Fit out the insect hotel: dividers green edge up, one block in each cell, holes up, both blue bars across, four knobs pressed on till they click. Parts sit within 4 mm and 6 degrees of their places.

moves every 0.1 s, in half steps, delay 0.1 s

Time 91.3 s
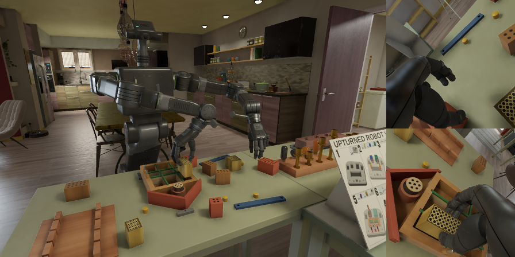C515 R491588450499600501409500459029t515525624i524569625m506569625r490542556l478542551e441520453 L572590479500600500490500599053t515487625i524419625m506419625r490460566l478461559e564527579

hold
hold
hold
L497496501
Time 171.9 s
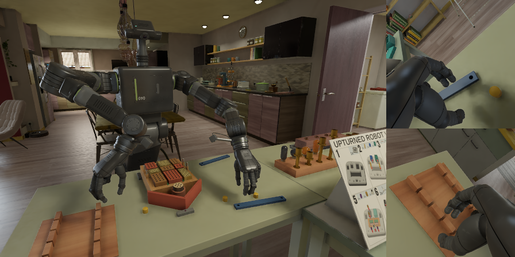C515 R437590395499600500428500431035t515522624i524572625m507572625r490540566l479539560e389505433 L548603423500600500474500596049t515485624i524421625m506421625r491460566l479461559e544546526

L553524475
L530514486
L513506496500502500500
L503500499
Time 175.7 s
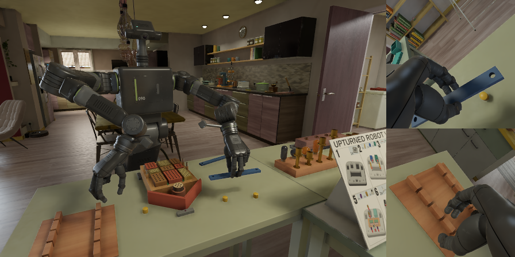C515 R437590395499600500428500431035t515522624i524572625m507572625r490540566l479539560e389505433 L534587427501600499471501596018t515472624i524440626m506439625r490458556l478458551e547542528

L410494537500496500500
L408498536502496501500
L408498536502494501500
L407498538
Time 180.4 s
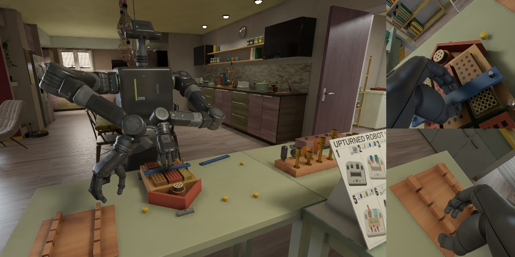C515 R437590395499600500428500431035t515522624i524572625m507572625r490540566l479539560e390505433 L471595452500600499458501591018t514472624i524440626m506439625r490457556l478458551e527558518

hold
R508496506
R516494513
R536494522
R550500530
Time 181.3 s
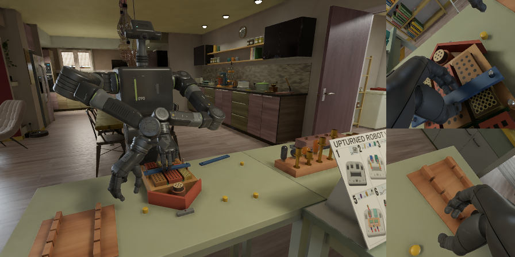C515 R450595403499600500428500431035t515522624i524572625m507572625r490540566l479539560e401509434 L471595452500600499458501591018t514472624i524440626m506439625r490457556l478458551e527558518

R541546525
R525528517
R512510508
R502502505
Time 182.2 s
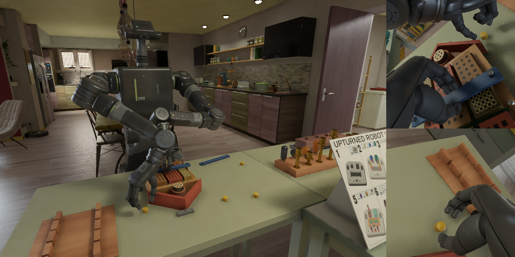C515 R459606408499600500428500431035t515522624i524572625m507572625r490540566l479539560e411517437 L471595452500600499458501591018t514472625i524439626m506439625r490457556l478458551e527558518

Lt500501500i500499500m500499500
Lt500502500i500498500m500498500
L499496502t500502500i500498500m500498500
L501494503t500505500i500493500m500494500r500501501l500501501
L501488503t501509500i500488500m500489500r500501502l501503503
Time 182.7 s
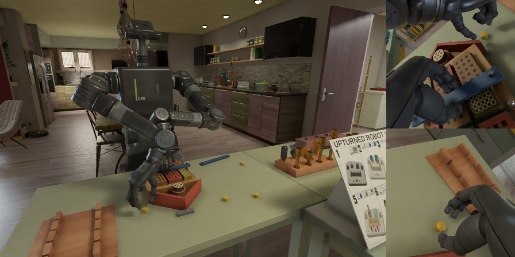C515 R459606408499600500428500431035t515522624i524572625m507572625r490540566l479539560e411517437 L471596452500600499458501591023t514475625i524437626m506436625r490457556l478458551e527558518

L501482503t501510500i500487500m500488500r500502506l500501504
L504468506500498500500t501505500m500491500r500501504l501502504
L511458514l501501505
L524460528500498500500r500500502
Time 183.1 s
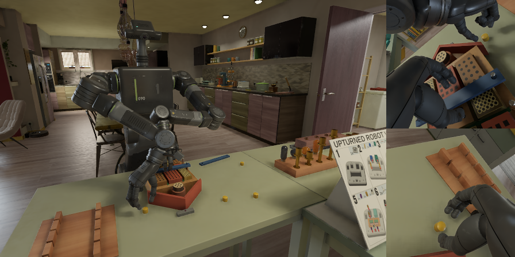C515 R459606408499600500428500431035t515522624i524572625m507572625r490540566l479539560e411517437 L471592453500600499458501591046t515484625i524423626m506424625r490459561l478460555e527557517

L539472542500498500500l500499503
L552484557500496500500r500500502l500500502e552492544
L562494567502494501500r500500502e558492558
L567498572502494501500r500500502e559494570
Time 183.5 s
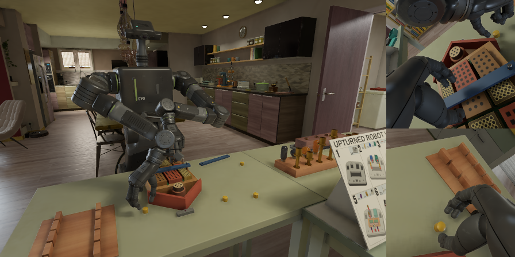C515 R459606408499600500428500431035t515522624i524572625m507572625r490540566l479539560e411517437 L478586460500600499456501590047t515484625i524422626m506422625r490459563l478461559e535555522

L568500574500494500500r500500502e559494579
L568498574501494498500e556488584
L568498574501494498500r500501501e553482590
L568502574503494499500
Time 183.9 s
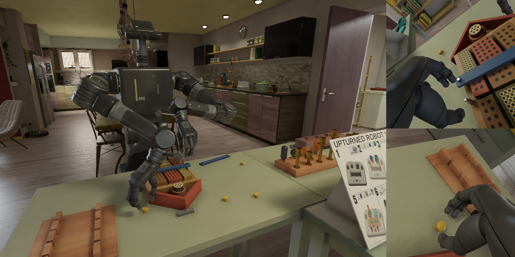C515 R459606408499600500428500431035t515522624i524572625m507572625r490540566l479539560e411517437 L493586475500600499452501588047t515484625i524422626m506422625r490459565l478461559e547553538

L568508574502494501500
L567520572500494500500
L567532572
L566544574501496498500
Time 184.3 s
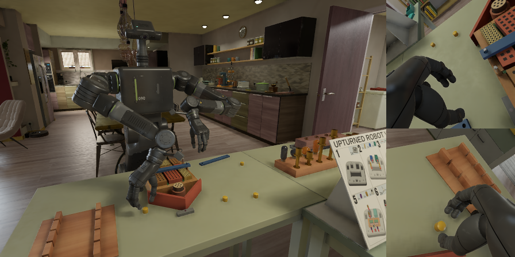C515 R459606408499600500428500431035t515522624i524572625m507572625r490540566l479539560e411517437 L507588490500600499448501586047t515484625i524422626m506422625r490460566l478461559e556548561

L566552574501494498500e516446615
L563556570500494500500
L560552564500494500500
L548548556
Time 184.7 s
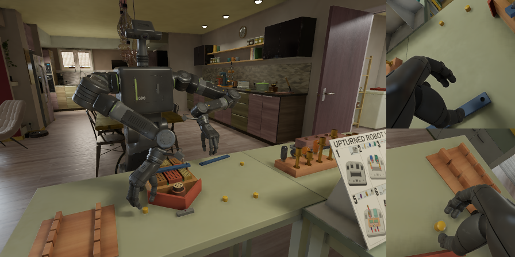C515 R459605408499600500428499431035t515522624i524572625m507572625r490540566l479539560e411517437 L521598505500600499445501584047t515484625i524422626m506422625r490460566l478461559e560538585

L536538540500496500500
L521524524
L508510511
hold
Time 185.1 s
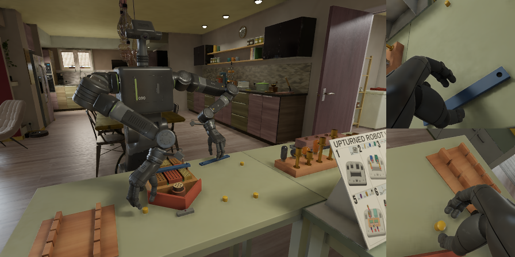C515 R459606408499600500428499431035t515522624i524572625m507572625r490540566l479539560e411517437 L529607514500600499443500582047t515484625i524422626m506422625r490460566l478461559e559531595

L499500502
hold
hold
hold
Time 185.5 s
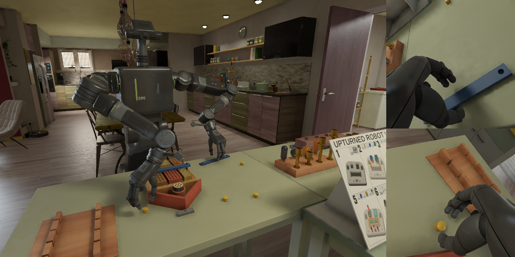C515 R459606408499600500428499431035t515522624i524572625m507572625r490540566l479539560e411517437 L530608515500600500443500582047t515484625i524422626m506422625r490460566l478461559e559531596

hold
L495496497
hold
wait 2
L498502499t500495500i500506500m500505500
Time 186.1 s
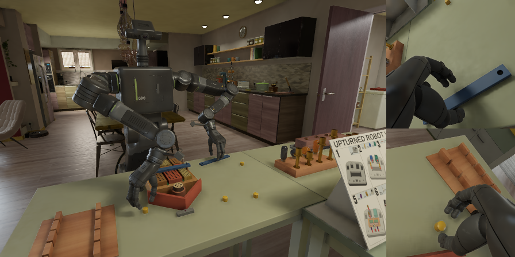C515 R459606408499600500428499431035t515522624i524572625m507572625r490540566l479539560e411517437 L530608514500600500443500582047t515484625i524422626m506422625r490460566l478461559e559531596

L498508499
L496514500t500495500i500506500m500505500
L496516500t500495500i500507500m500505500
L497516501t500495500i500507500m500505500
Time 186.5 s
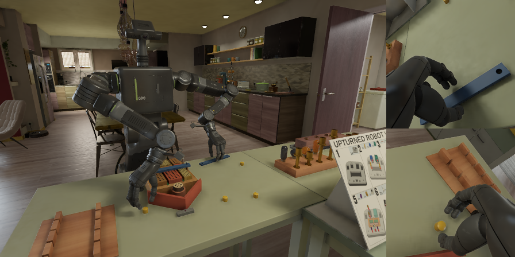C515 R459606408499600500428499431035t515522624i524572625m507572625r490540566l479539560e412517437 L529610514500600500443500582036t515479625i524429626m506427625r490460566l478461559e559533595

L497512501t500495500i500507500m500505500
Lt500495500i500507500m500505500
L497500501t500495500i500507500m500505500
Lt500494500i500507500m500505500
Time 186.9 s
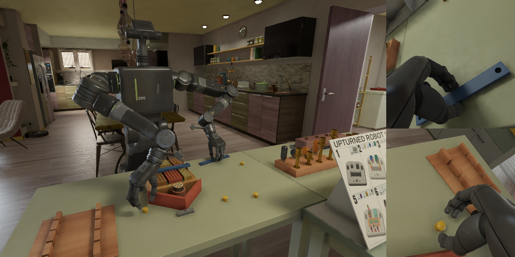C515 R459606408499600500428499431035t515522624i524572625m507572625r490540566l479539560e412517437 L529612514500600500443500582023t515474625i524438626m506434626r490460566l478461559e558534595

Lt500498499i500502499m500505500
Lm500505500
Lm500506500
Lt500492499i499506499m500501499
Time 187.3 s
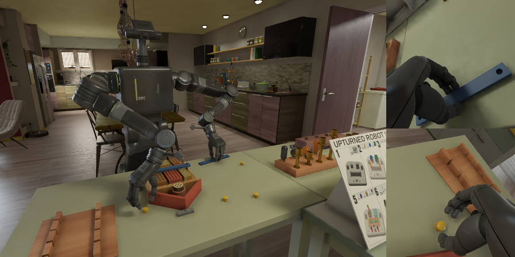C515 R459606408499600500428499431035t515522624i524572625m507572625r490540566l479539560e412517437 L529612514500600499443500582020t515474625i524439626m506439626r490460566l478461559e558534595

Lt501485497i498508498m500503498r500499498l501499498
Lt502478494i498511497m500506496r500500497
Lm500507496r500500497l501500497
Lr500500497l500500498
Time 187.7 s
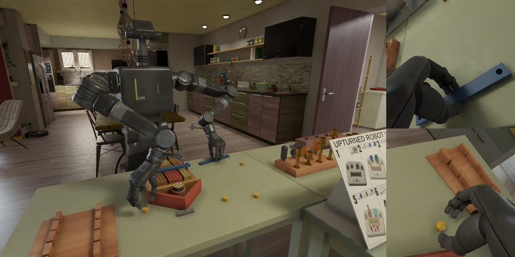C515 R459606408499600500428499431035t515522624i524572625m507572625r490540566l479539560e412517437 L529612514500600499443500582018t515473625i524440626m506439625r490460564l479460558e558534595

L498496499r500500497l500500498
L498488499m499508497r500500497l500500498
L495470493
L489452486i498511496r500499497l501499498
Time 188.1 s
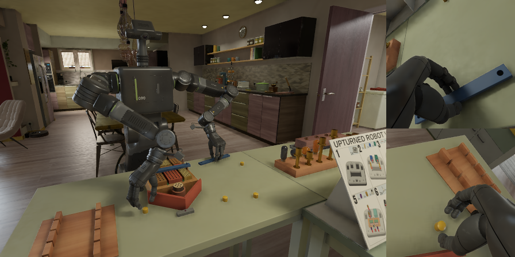C515 R459606408499600500428499431035t515522624i524572625m507572625r490540566l479539560e412517437 L530611514500600500443500582018t515472625i524440626m506439625r490460560l479461555e559534595

L480436468501502498500
L472428450501504498500r500499498l500499498
L464424433500506500500
L457426425500506500500e508528408
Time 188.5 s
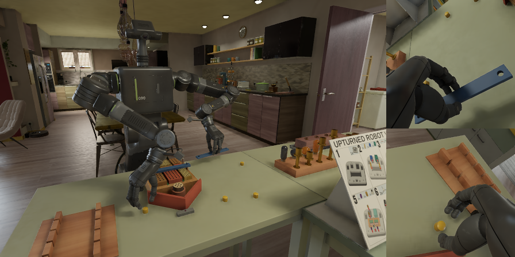C515 R459605408499600500428499431035t515522624i524572625m507572625r490540566l479539560e411517437 L525598506501600500444501583018t514472625i525441626m506439625r490459558l479459552e560535590

L452436422500506500500r500499499l500499499
L449452423500506500500
L447470427500504500500
L444484434500504500500t503480494r499499499
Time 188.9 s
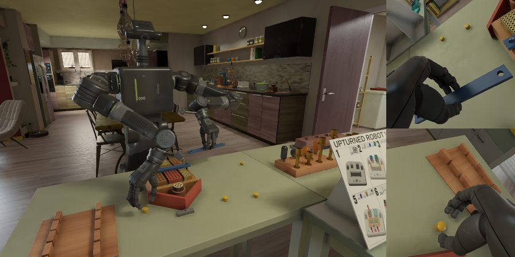C515 R459606408499600500428499431035t515522624i524572625m507572625r490540566l479539560e411517437 L516586490500600500448500585018t514472625i525441626m506439625r490458557l478458551e560541570

L440494441500506500500
L437498443500506500500e469524410
L436498450498506499500e466518416
L433498455498506499500e461518422
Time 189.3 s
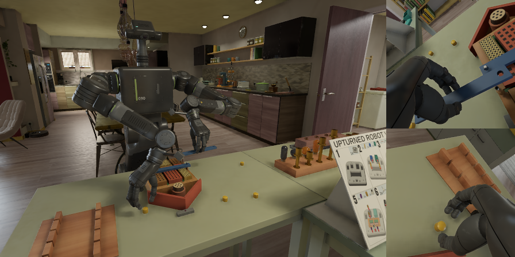C515 R459606408499600500428499431035t515522624i524572625m507572625r490540566l479539560e411517437 L504585477500600500451500587018t514472625i525441626m506439625r490458556l478458551e554548550

L429498462500506500500e456520427
L427498468500506500500e452518431
L425498471e448516434
L421498474498506499500e447514437
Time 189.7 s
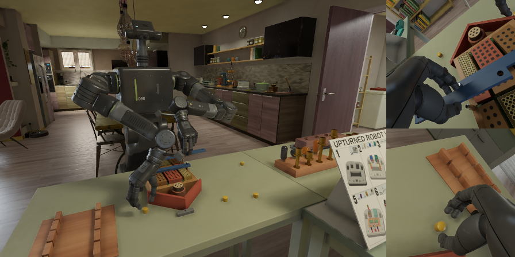C515 R459606408499600500428499431035t515522624i524572625m507572625r490540566l479539560e411517437 L489585469500600500455500589018t514472625i525441626m506439625r490458556l478458551e546552534

L420502480500506500500e446514443
L425506485499506502500e448514452
L437508488
L453510492500504500500
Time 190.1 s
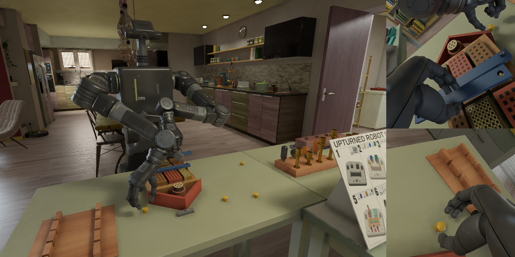C515 R459606408499600500428500431035t515522624i524572625m507572625r490540566l479539560e411517437 L473587465500600500458500591018t514472625i525441626m506439625r490458556l478458551e534555522

L470506496t504480494
L487504500
hold
hold
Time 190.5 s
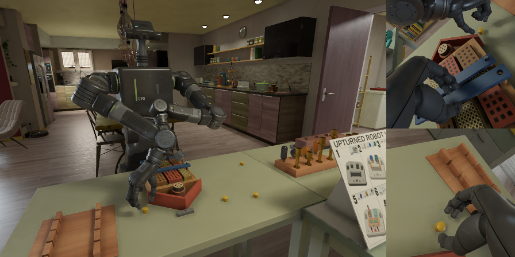C515 R459606408499600500428500431035t515522624i524572625m507572625r490540566l479539560e411517437 L468588464501600500460500591018t515473625i525440626m506439625r490458556l478458551e529556518

hold
hold
hold
L500498504
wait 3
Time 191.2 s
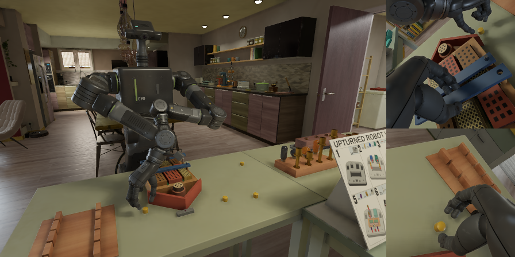C515 R459606408499600500428500431035t515522624i524572625m507572625r490540566l479539560e411517437 L468588464500600500460500591018t515473625i525440626m506439625r490458556l478458551e529557518

L503502504497498501500
L503504504497496501500
L503504504496496500500
L501504503496496500500
L501502503
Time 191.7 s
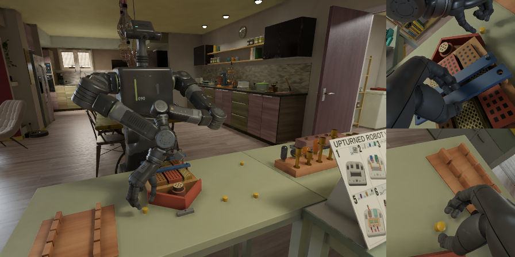C515 R459606408499600500428500431035t515522624i524572625m507572625r490540566l479539560e411517437 L469589464500600498458501591018t515473625i525440626m506439625r490458556l478458551e529557519

hold
hold
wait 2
L499500502501500503500
L499504502
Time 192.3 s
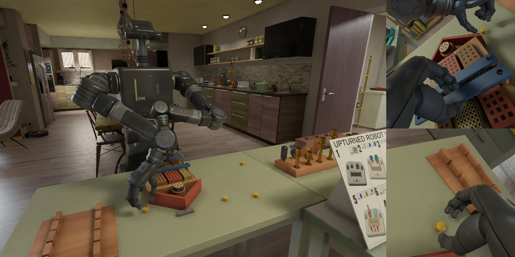C515 R459606408499600500428500431035t515522624i524572625m507572625r490540566l479539560e411517437 L469590464500600497457502590018t515473625i525440626m506439625r490458556l478458551e529558520

L501508503500500500500
L501510503
L499510502
L499508502
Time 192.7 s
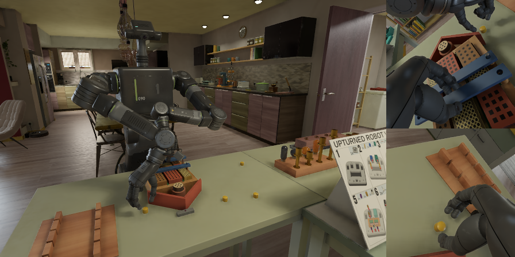C515 R459606408499600500428500431035t515522624i524572625m507572625r490540566l479539560e411517437 L469591464499600498457502590018t515473625i525440626m506439625r490458556l478458551e529559520

L499508502
L499508502
L499508502
L501508503
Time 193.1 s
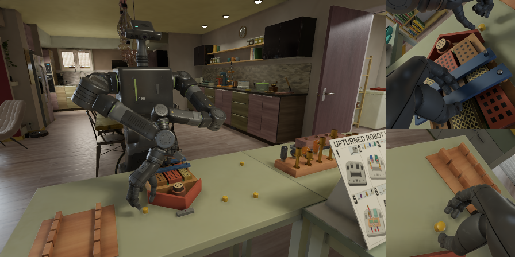C515 R459606408499600500428500431035t515522624i524572625m507572625r490540566l479539560e411517437 L469594464499600498457502590018t515473625i525440626m506439625r490458556l478458551e529559521

L501506503
hold
L499500502
hold
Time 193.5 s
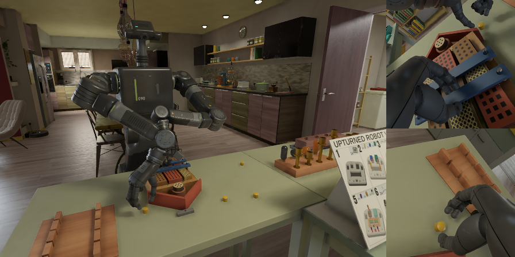C515 R459606408499600500428500431035t515522624i524572625m507572625r490540566l479539560e411517437 L469595464499600498457502590018t515473625i525440626m506439625r490458556l478458551e529560522

hold
R499504502t500505500i500496500m500495500 Lt501490498i499506498m500504498
R499512502 L499500502t499500500i500501500m500501500
R499520502i500496500m500495500 Lt500501500i500499500m500499500
R499522502t500503500i500496500m500495500 Lt500501500i500498500m500498500
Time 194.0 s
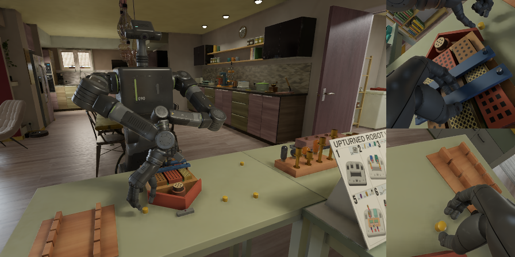C515 R459607408499600500428500431028t515525624i524569625m507568625r490540566l479539560e412518437 L469595464499600498457502590019t515474625i525440626m506439625r490458556l478458551e529560522

R499522502t500503500i500496500m500495500 Lt501501500i500497500m500497500
R501516503t500503500i500496500m500495500 Lt500502500i500497500m500497500
R499508502t500504500i500496500m500495500 Lt500506500i499490500m500493500r500500503l500502502
Rt500504500i500496500m500495500 Lt500503500i499492500r500501504l501502503
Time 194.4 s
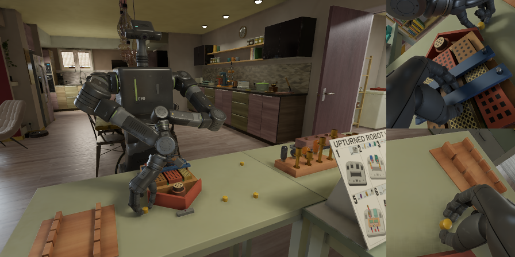C515 R459612408499600500428500431020t515529624i524564625m507562625r490540566l479539560e413521438 L469595464499600498457502590024t515476625i525437626m506436625r490458556l478458551e529560522

Rt500504500i500495500m500495500 Lt500500499i499495499r501503504l501502506
Rt499499500i500495500m499500500 Lm500498500r500501505
Ri500495500 Lr500501505
Rt500504499i500499500m500497499 Lm500498500r500500504l500500502
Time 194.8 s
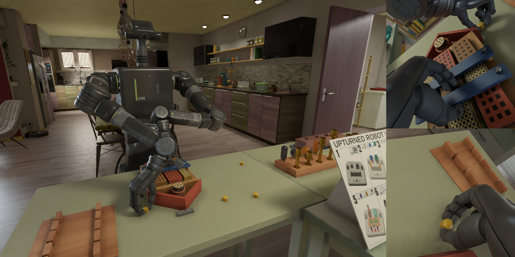C515 R459612408499600500428500431014t515530625i524559626m507559626r490540566l479539560e413522438 L469595464499600498457502590032t515477624i524430625m506431625r490460561l479461557e529560522

Rt501510498i499499499m500495498r500500498l500500499 Ll500500502
Ri499500499m500496499r500500497l501500497
Ri499498499m500496499r500500497 Lr500500501
Rt501508498i499496499m500495498r500500497l501501497 Lm500498501
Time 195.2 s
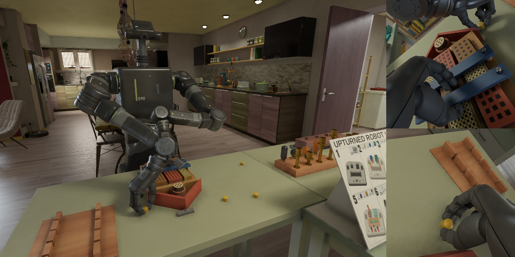C515 R459612408499600500428500431012t515532624i524559625m506558625r490540564l479539558e413522438 L469595464499600498457502590032t515477624i524429625m506430625r490460565l479461559e529560522

R501496503r500500497 Lt500501500i500499500m500496501
R501494503r500500497l500500498 L499490502
R499490502r500500497l500500498 L501482503i500499500m500495500
R500490500t500509498l500500498 L507468504m500498500
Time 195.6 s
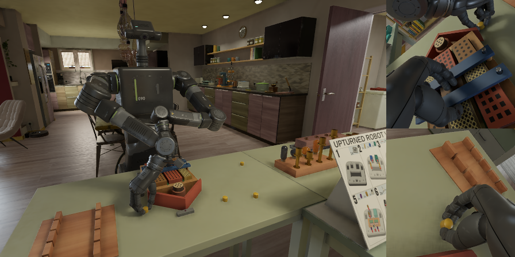C515 R459612408499600500428500431011t516532624i523559625m507558625r490540561l479540555e413521438 L469595464499600498457502590034t515478624i524429625m506428625r490460566l479461560e529560522

R499484502r500501497l500501498 L516458508m500501500e518478496
R499464506l500501498 L535460515500502500500m500502500
R498440513l500501498 L555470523500504500500
R496424534500496500500t500509497m499495498r499501499 L574484531500506500500
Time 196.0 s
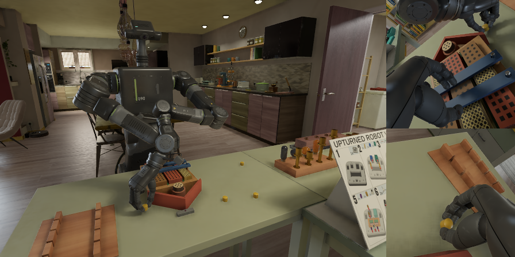C515 R459608408499600500428500431011t516532625i523559626m507558625r490541558l479541552e412519437 L472588466499600498457502590035t515478624i524428625m506427625r490460566l479461560e533557522

R494416557500492500500 L589494536500506500500
R488422577500488500500t500510497i500495498m500494497r500501499l500501499 L595498539501506498500e576468590
R485434587500488500500t500510497r500502499 L595498539501506498500e572460597
R485458593502488501500i499495498 L595498539500506500500e564456604
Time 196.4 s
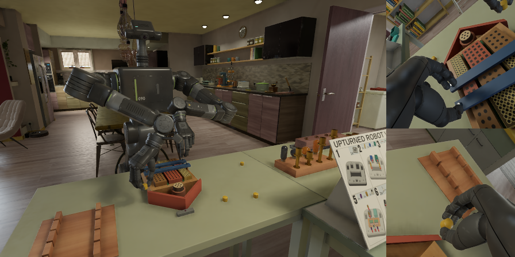C515 R457592418500600500431500427011t516533624i524559625m506558625r490541557l478542551e406508435 L490586472499600498461502592035t515478624i524428625m506428625r490460566l479461560e547552537

R485480593502486501500 L595500539502506501500
R485496589502486501500 L596502537503506499500
R487502579500488500500 L594504536501506498500
R489506557 L594512536500506500500
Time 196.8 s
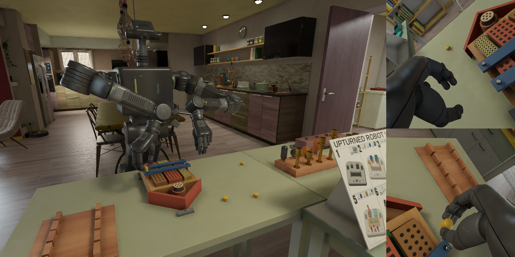C515 R454587437500600500439500421011t516532624i523559625m507558625r490543556l478542551e405503435 L510586480499600499465501594035t515478624i524428625m506428625r490460566l479461560e559543559

R492504534502496501500 L593520538500506500500
R495502513 L593530538500506500500
R498500504 L591536537501506498500
R498500499500500500500 L592540535501506498500
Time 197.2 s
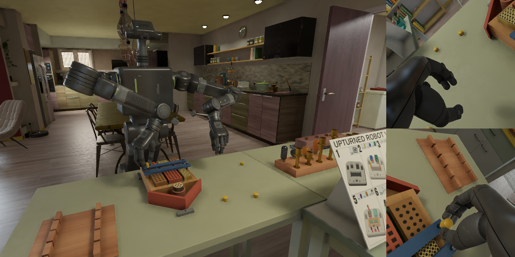C515 R453588445499600500442500419011t516532624i523559625m507558625r490543556l478542551e407504436 L530591488499600499470501595035t515478624i524428625m506428625r490460566l479461560e562533580

L592542535500506500500
L592540535500506500500
R497498501 L588538535501506498500
L574532531501506498500
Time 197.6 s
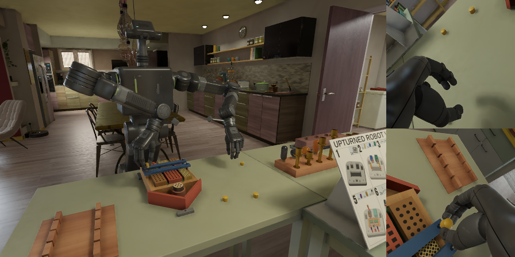C515 R453588445499600500442500419011t516532624i523559625m507558625r490543556l478542551e407504436 L550600495500600500474500597035t515478624i524428625m506428625r490460566l479461560e561527592

L555524523
L533514514498502499500
L514506507
L504500502
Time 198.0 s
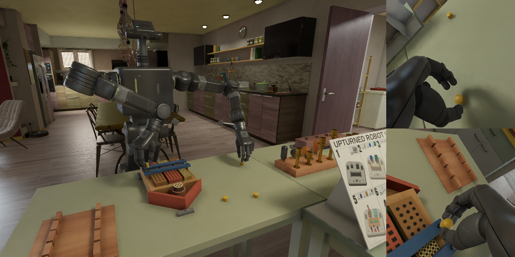C515 R453588445499600500442500419011t516532624i523559625m507558625r490543556l478542551e407504436 L562605500500600500477500597035t515478624i524428625m506428625r490460566l479461560e561525595

hold
hold
hold
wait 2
R496500498 L494496499
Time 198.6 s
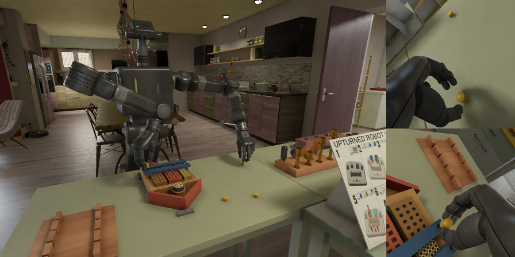C515 R453588445499600500442500419011t516532624i523559625m507558625r490543556l478542551e407504436 L563606500500600499477501597035t515478624i524428625m506428625r490460566l479461560e561524595

hold
L496498498
hold
hold
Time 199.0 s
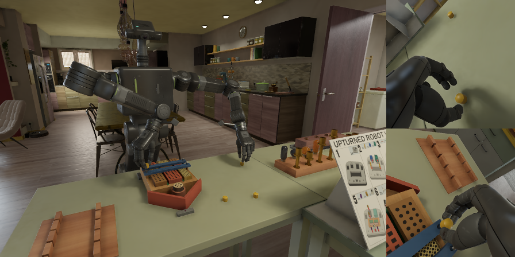C515 R453588445499600500442500419011t516532624i523559625m507558625r490543556l478542551e407504436 L563606500500600499477501597035t515478624i524428625m506428625r490460566l479461560e561525595

hold
R497502501499500502500
R497508501498500504500e512500504
R497510501e512500504
R498510499
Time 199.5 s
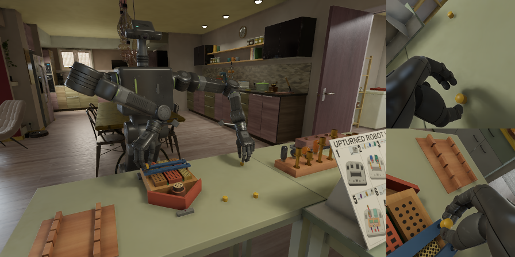C515 R453589445497600500442498419011t516532624i523559625m507558625r490543556l478542551e408505436 L563606500500600499477501597035t515478624i524428625m506428625r490460566l479461560e561525595

R498510499
R497510501
R497510501
R497508501t499510497i500496499
